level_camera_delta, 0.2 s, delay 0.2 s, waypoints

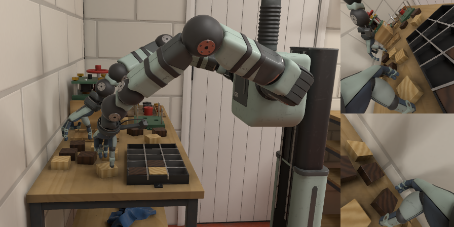R -321 356 1162, -1 100 1, -98 -1 -22, 70, tips 12 -2 105, 20 81 106, 6 81 105, -8 34 55. L -176 355 945, -1 100 0, 48 1 -88, 70, tips 13 2 105, 20 -80 106, 6 -80 106, -8 -34 55. Base. Camera 404, 1 22 98, 100 -3 0

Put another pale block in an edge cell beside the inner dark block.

R498520498500500500475t500514500i500487500m500486500r500500500 L500500500500502500501t500500500i500500500m500500500r500500498 B500500500
